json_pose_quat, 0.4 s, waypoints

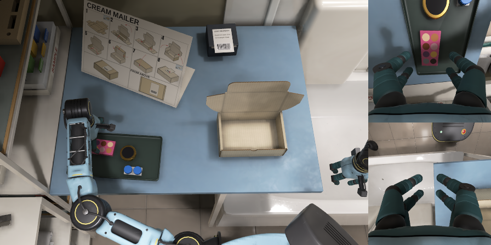R 346 -249 1002, 0 0 -100, 0 100 0, 26, tips 18 -21 131, 19 21 131, -19 21 131, -19 -21 131. L 458 574 955, 0 0 -100, -100 8 0, 72, tips 18 44 131, 19 -44 131, -19 -44 131, -19 44 131. Base. Camera -14 242 2159, 41 2 -91, 5 -100 0
{"right": {"position": [0.346, -0.249, 1.002], "rotation": [0.000, 0.000, 1.000, 0.001], "gripper": 0.026, "thumb": [0.018, -0.021, 0.131], "index": [0.019, 0.021, 0.131], "middle": [-0.019, 0.021, 0.131], "ring": [-0.019, -0.021, 0.131]}, "left": {"position": [0.458, 0.574, 0.955], "rotation": [0.000, -0.678, 0.735, 0.000], "gripper": 0.072, "thumb": [0.018, 0.044, 0.131], "index": [0.019, -0.044, 0.131], "middle": [-0.019, -0.044, 0.131], "ring": [-0.019, 0.044, 0.131]}, "base": [0.000, 0.000, 0.000]}

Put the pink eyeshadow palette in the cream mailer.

{"left": {"position": [0.456, 0.572, 0.880], "rotation": [0.000, -0.674, 0.739, 0.000], "middle": [-0.019, -0.045, 0.131]}}
